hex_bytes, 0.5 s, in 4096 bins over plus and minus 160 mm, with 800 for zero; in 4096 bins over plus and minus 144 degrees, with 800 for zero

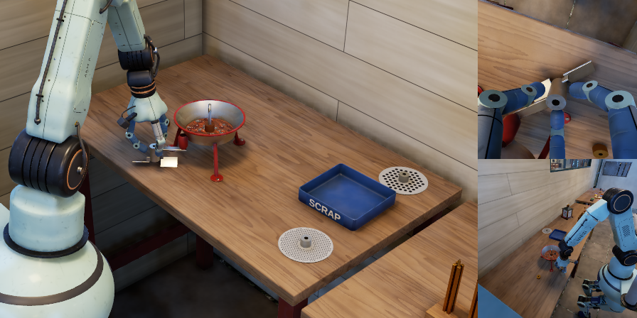R -183 1049 1643, 13 99 -2, -48 8 87, 34, tips 0 -25 147, 21 13 146, -22 12 146. Base. Camera 1102, 1 55 84, 100 -2 0

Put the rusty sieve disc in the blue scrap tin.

8337B94F87FE803800C1D800800800800800800800800800800800800
